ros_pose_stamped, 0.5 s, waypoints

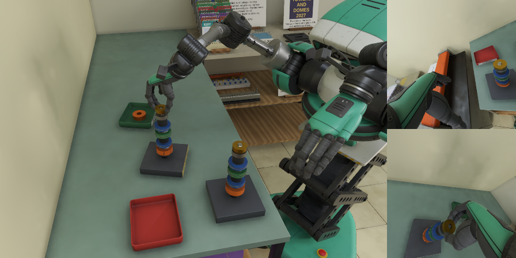R 638 -262 222, 0 0 -100, 32 -95 0, 27, tips 15 27 124, 23 70 125, 5 68 124, -10 40 59, -21 40 54. L 529 172 281, 0 0 -100, -100 0 0, 96, tips 15 12 123, 21 -106 124, 4 -106 125, -13 -107 122, -28 -104 102. Base. Camera 1006 397 691, -48 -65 -59, -80 60 -1
right_pose: {position: {x: 0.6382, y: -0.2618, z: 0.2217}, orientation: {x: 0.986, y: 0.165, z: 0.001, w: 0.001}}
right_gripper: {position: 0.0274}
right_thumb: {thumb_x: 0.0150, thumb_y: 0.0265, thumb_z: 0.1236}
right_index: {index_x: 0.0230, index_y: 0.0696, index_z: 0.1246}
right_middle: {middle_x: 0.0049, middle_y: 0.0683, middle_z: 0.1241}
right_ring: {ring_x: -0.0098, ring_y: 0.0401, ring_z: 0.0590}
right_little: {little_x: -0.0213, little_y: 0.0400, little_z: 0.0537}
left_pose: {position: {x: 0.5293, y: 0.1722, z: 0.2809}, orientation: {x: 0.707, y: -0.707, z: -0.001, w: 0.001}}
left_gripper: {position: 0.0960}
left_thumb: {thumb_x: 0.0151, thumb_y: 0.0120, thumb_z: 0.1231}
left_index: {index_x: 0.0211, index_y: -0.1057, index_z: 0.1242}
left_middle: {middle_x: 0.0040, middle_y: -0.1062, middle_z: 0.1253}
left_ring: {ring_x: -0.0125, ring_y: -0.1069, ring_z: 0.1215}
left_little: {little_x: -0.0281, little_y: -0.1044, little_z: 0.1022}
base: {forward: 0.0000, left: 0.0000, turn_left: 0.000}

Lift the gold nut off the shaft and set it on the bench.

right_pose: {position: {x: 0.6398, y: -0.2630, z: 0.2237}, orientation: {x: 0.807, y: 0.591, z: 0.002, w: 0.000}}
right_gripper: {position: 0.0126}
right_thumb: {thumb_x: 0.0193, thumb_y: 0.0637, thumb_z: 0.1066}
right_index: {index_x: 0.0211, index_y: 0.0506, index_z: 0.1188}
right_middle: {middle_x: 0.0053, middle_y: 0.0522, middle_z: 0.1172}
right_ring: {ring_x: -0.0098, ring_y: 0.0410, ring_z: 0.0570}
right_little: {little_x: -0.0216, little_y: 0.0417, little_z: 0.0515}
left_pose: {position: {x: 0.5288, y: 0.1713, z: 0.2818}, orientation: {x: 0.707, y: -0.707, z: 0.000, w: 0.000}}
base: {forward: 0.0002, left: 0.0003, turn_left: 0.001}
